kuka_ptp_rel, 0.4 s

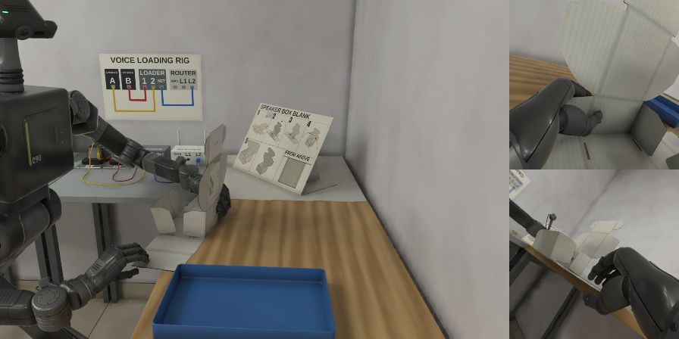R joints -15 20 -2 108 122 -51 -100, 351 -101 4, 47 75 -46, 25 39 89, 22, tips 15 28 124, 21 65 125, 4 65 125, -13 64 121, -27 67 109. L joints 16 51 -32 100 130 -17 -23, 491 167 47, 17 -89 -42, -95 -3 -33, 0, tips 20 -48 121, 22 -59 125, 8 -54 125, -13 -52 122, -27 -54 109. Torso joints 271. Base. Camera 769 -998 555, -13 94 -31, 99 14 0

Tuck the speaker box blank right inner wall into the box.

R: PTP_REL {A1 0.01, A2 -0.49, A3 -0.08, A4 -0.18, A5 0.17, A6 -0.05, A7 -0.50}
R: GRIP(16.8)
R: SET_thumb({thumb_x 0.1, thumb_y 3.3, thumb_z -0.4})
R: SET_index({index_x 0.0, index_y -1.3, index_z -0.3})
R: SET_middle({middle_x 0.0, middle_y -1.1, middle_z 0.3})
R: SET_ring({ring_x 0.0, ring_y -4.6, ring_z 0.0})
R: SET_little({little_x 0.1, little_y -6.5, little_z 0.0})
L: SET_middle({middle_x 0.1, middle_y 0.6, middle_z -0.5})
